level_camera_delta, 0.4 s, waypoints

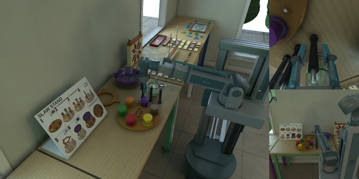R 67 894 1263, 0 100 0, -48 0 88, 36. Base. Camera 971, 0 58 82, 100 0 0

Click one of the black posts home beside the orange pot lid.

R500512499 B500500500
